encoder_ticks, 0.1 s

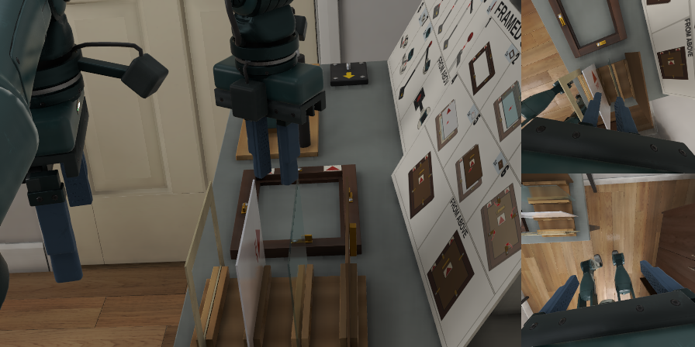R joints 97 35 -81 123 -78 98 -91, 339 -95 1054, 0 0 -100, 0 -100 0, 110. L joints 98 23 -102 79 -81 83 102, 529 102 979, 0 0 -100, 74 -68 0, 25. Torso joints 408. Base. Camera 461 -725 1415, 5 88 -47, 99 -11 -9
3147,2448,1127,3443,1155,3161,1009,110,3161,2312,893,2946,1126,2996,3207,25,408,0,0,2048

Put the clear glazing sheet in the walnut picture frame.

3148,2448,1128,3443,1157,3162,1009,110,3164,2273,872,2893,1143,2980,3422,25,408,0,0,2048
